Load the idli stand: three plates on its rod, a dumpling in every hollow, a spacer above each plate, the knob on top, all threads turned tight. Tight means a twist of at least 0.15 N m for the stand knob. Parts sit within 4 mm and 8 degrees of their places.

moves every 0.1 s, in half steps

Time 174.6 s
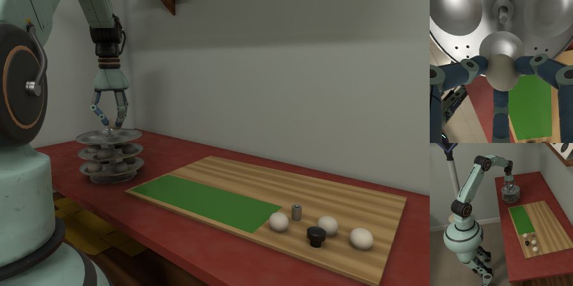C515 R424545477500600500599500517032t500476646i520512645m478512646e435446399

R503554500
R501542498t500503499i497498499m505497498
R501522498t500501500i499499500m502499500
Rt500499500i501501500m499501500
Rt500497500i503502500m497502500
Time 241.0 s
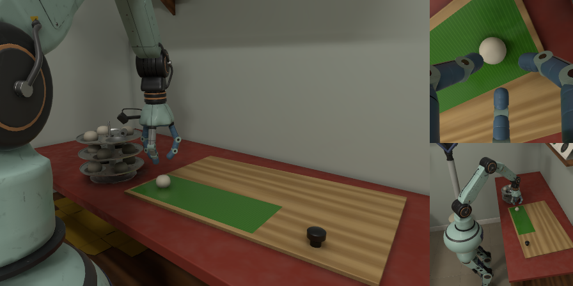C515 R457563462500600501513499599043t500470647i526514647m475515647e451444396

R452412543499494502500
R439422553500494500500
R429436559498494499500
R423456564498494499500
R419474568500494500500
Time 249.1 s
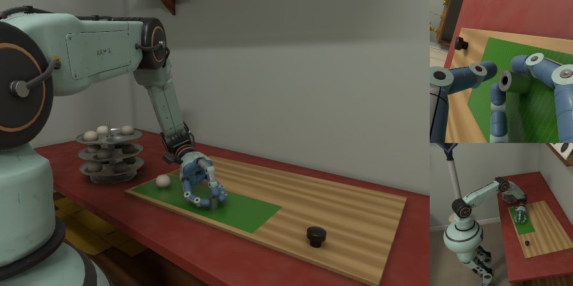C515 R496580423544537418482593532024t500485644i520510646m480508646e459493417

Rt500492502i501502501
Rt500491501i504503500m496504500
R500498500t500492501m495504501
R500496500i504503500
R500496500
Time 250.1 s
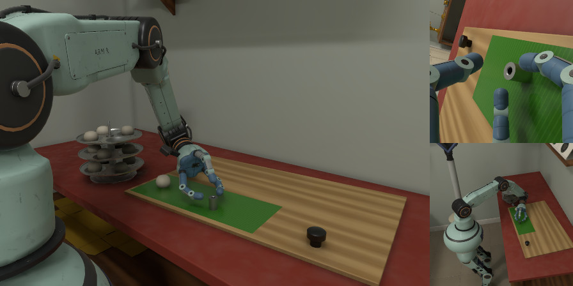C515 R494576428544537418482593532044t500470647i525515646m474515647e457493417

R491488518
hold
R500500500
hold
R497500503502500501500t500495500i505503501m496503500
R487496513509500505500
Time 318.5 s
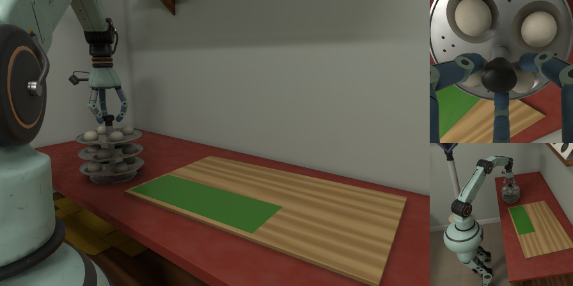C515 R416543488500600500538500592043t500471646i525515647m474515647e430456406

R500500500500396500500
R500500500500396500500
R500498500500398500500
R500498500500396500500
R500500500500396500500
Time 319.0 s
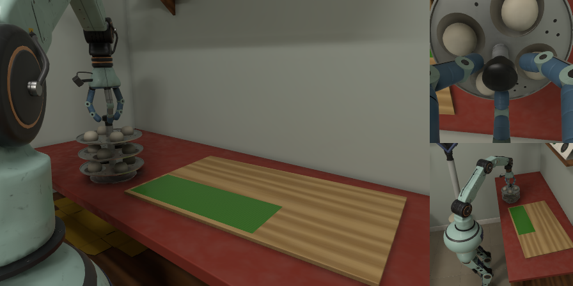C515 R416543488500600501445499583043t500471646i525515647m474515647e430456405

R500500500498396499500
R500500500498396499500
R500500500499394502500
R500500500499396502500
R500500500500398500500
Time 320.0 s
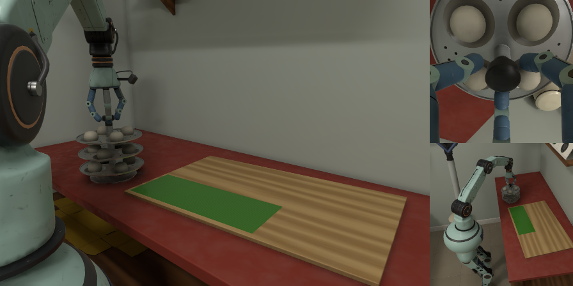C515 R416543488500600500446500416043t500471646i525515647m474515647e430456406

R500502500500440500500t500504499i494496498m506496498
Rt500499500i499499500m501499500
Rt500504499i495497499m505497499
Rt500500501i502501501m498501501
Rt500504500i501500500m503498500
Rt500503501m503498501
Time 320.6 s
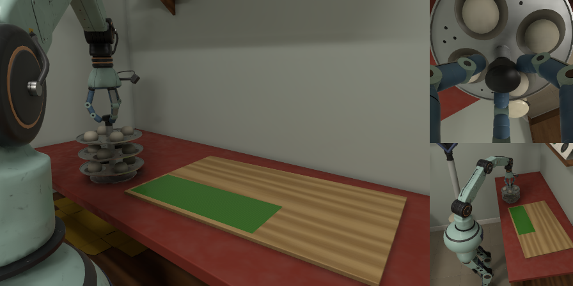C515 R416543488500600500469500405037t500473646i523514647m478513646e430456406

Rt500505500
Rt500504500m499500500
Rt500505500
Rt500504498i495497498m507496497
Rt500507497i491495497m511493496
Rm511494496
R500500500t500508497i490495497m511494496
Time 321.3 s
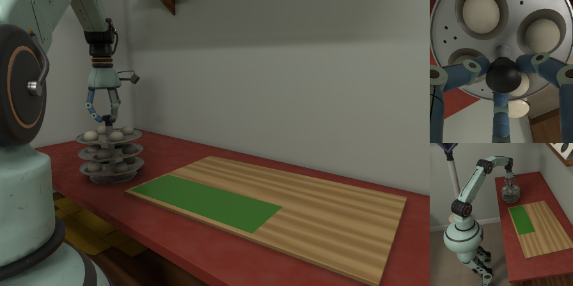C515 R416543488500600500469500405031t500478646i522512646m480511646e430456406

Rt500509496i489494495m513493494
Rt500510496i488493495m514492494
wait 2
R500502500
R500506500500506500500
R500506500500542500500
R500504500500582500500t500511495i486492494m515491493
R500504500500600500500t500513495i484492493m516490492
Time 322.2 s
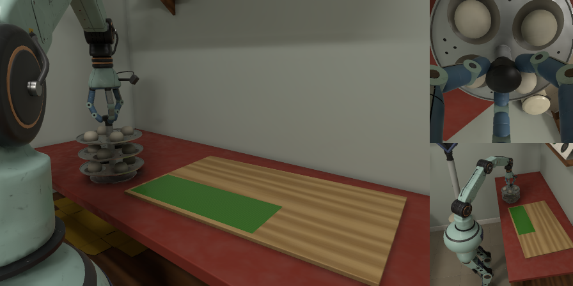C515 R416543488500600500442500419030t500478646i523511646m481511646e430456406

R500504500500604500500t500514493i482491491m518489490
R500504500500604500500
R500504500500604500500
R498504499500604500500t500514494i482492492m517489491
R497504500500606500500
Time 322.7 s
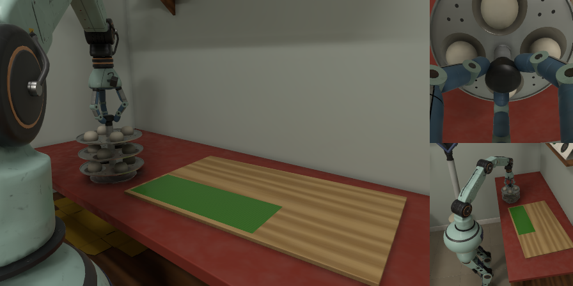C515 R416543488500600501400500503030t500478646i523510645m481511646e430456406

R497504500500604500500
R497504500500604500500
R497504500500604500500
R496504502500604500500
R496504502500604500500
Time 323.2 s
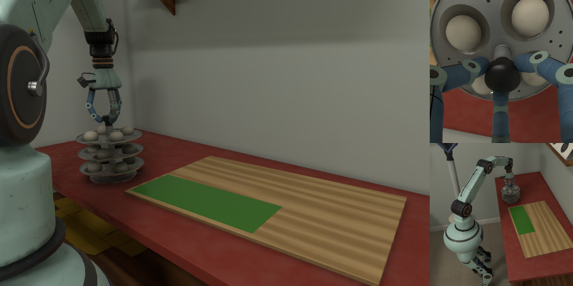C515 R416543488500600500446500584030t500478646i522510645m481510646e430456406

R496504502500606500500
R497504503500604500500
R496504505500604500500i482494493m517489491
R496504505501606498500
R496504505501602498500
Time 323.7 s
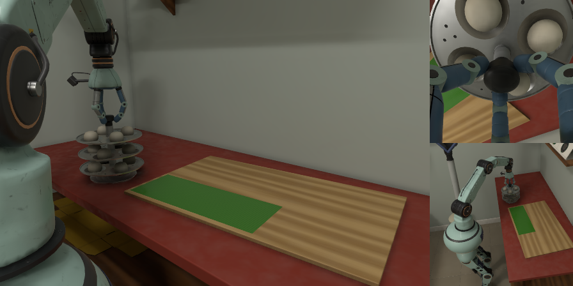C515 R416543488501600499540500592030t500477646i521510645m480509646e430457406

R497504503503590500500
R499504504502578501500
R499504504500572500500
R498504506500572500500
R499504504501570498500m516487490
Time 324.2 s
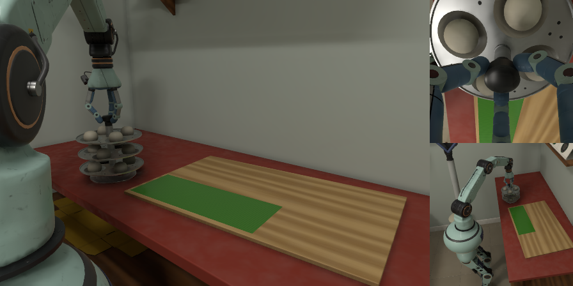C515 R416543488500600499591500541030t500478646i523509646m481511646e430457406

R500504503501566498500
R502504501500542500500i479497492m514484491
hold
R502502501500506500500i478499492m512483491
hold
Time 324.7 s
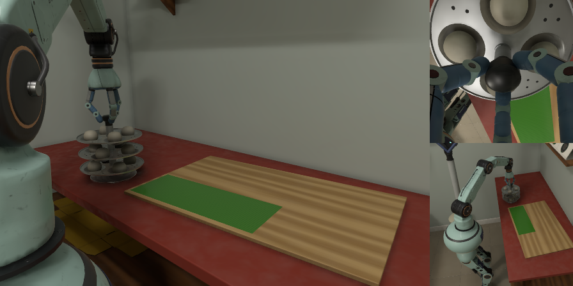C515 R416543488500600500599500512030t500478646i524508646m483512646e430457406

hold
Rt500511496i485496494m511490494
Rt500504498i494500498m503495498
Rt500499500i501501500m499501500
Rt500497500i502502500m497501500
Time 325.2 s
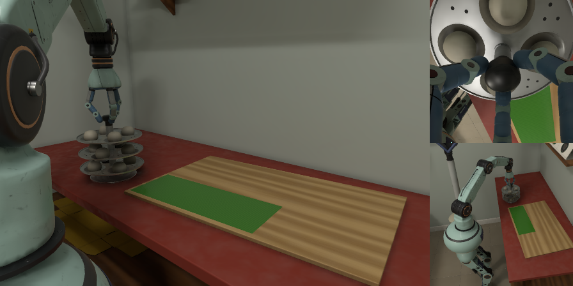C515 R416543488500600500599500511033t500476646i526508646m482513646e430457406

Rt500495500i504503500m495502500
R500502500t500494500i503506501m493503501
Rt500495500i501506501m494502501
Rt500498500i498504501
R500494500t500494500i503505500m493503500
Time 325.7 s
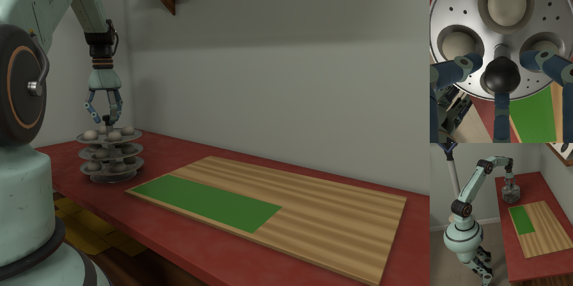C515 R416544488500600500599500510044t500470647i527514647m475515647e430457406

R500470500t500484500i512509500m485508500
R500440497t500485500
R501420483
R504412467
R506420445
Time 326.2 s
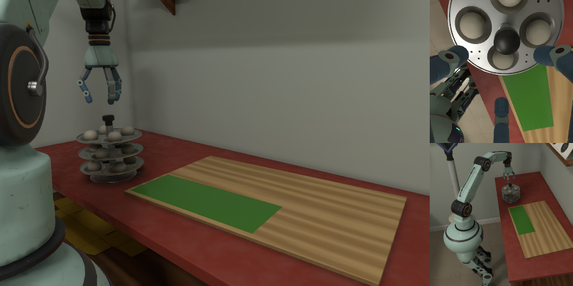C515 R416525483500600500599500510075t500454647i539523647m461523647e430449400

R507432434
R507448434
R507464444
R504482467
hold
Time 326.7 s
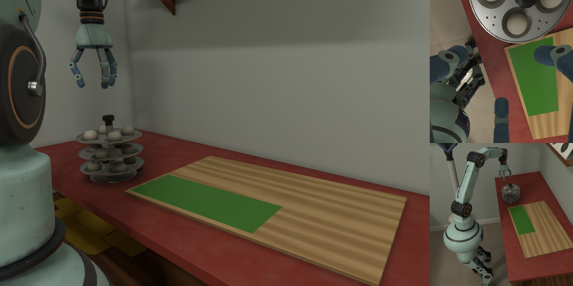C515 R418515470500600500599500510075t500454647i539523647m461523647e433434386

hold
hold
hold
hold
hold
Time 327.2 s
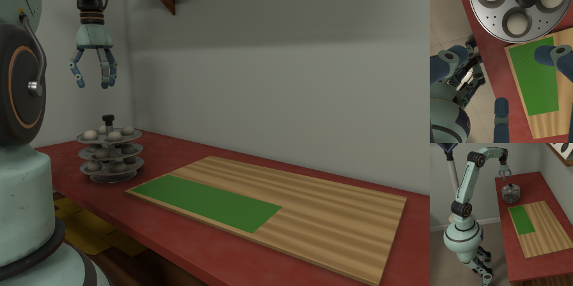C515 R418515470500600500599500510075t500454647i539523647m461523647e433434386

R500500500
hold
hold
hold
hold
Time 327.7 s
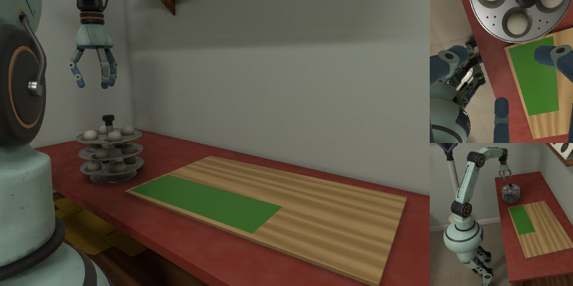C515 R418515470500600500599500510075t500454647i539523647m461523647e433434386

done
